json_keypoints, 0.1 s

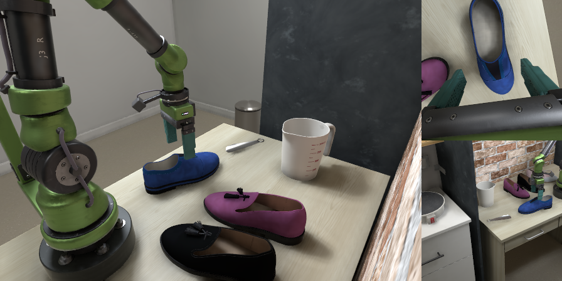R 282 30 846, 0 0 -100, 27 96 0, 94. Camera -88 -424 1176, 64 60 -48, 67 -74 -3
{"arm": {"points": [281.3, 30.1, 965.9, 266.5, -25.1, 845.9, 296.7, 84.8, 845.8]}}

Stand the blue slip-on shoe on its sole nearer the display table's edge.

{"arm": {"points": [280.2, 31.1, 962.0, 265.5, -24.2, 842.1, 295.5, 85.8, 841.9]}}
